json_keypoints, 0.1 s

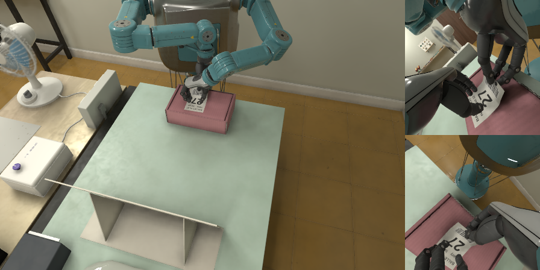R 436 -23 107, 63 -24 -74, -69 27 -67, 0, tips 15 41 124, 22 50 125, 3 52 125. L 494 -47 102, -2 -4 -100, 37 93 -4, 30, tips 15 -24 124, 21 -69 126, 4 -69 125. Base. Camera 1286 -83 850, -63 5 -78, 11 99 -3
{"right": {"points": [360.9, 5.0, 195.9, 443.1, -26.2, 113.6, 429.3, -20.8, 100.2], "thumb": [15.3, 41.1, 123.9], "index": [21.8, 49.9, 125.5], "middle": [3.5, 51.6, 124.6]}, "left": {"points": [496.6, -41.8, 222.1, 503.8, -23.5, 101.1, 485.2, -69.7, 103.3], "thumb": [14.8, -24.2, 124.3], "index": [21.2, -68.7, 125.7], "middle": [4.0, -69.2, 125.2]}, "base": [0.0, 0.0, 0.000]}

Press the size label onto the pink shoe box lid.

{"right": {"points": [360.7, 5.1, 195.9, 443.1, -26.2, 113.8, 429.3, -20.8, 100.3], "thumb": [18.5, 67.4, 111.7], "index": [18.7, 31.4, 115.8], "middle": [4.5, 42.8, 119.8]}, "left": {"points": [496.1, -41.6, 219.6, 503.5, -23.1, 98.6, 484.5, -69.7, 100.8], "thumb": [14.9, -23.8, 124.4], "index": [21.2, -68.9, 125.7], "middle": [3.9, -69.8, 125.8]}, "base": [0.2, 0.0, 0.000]}
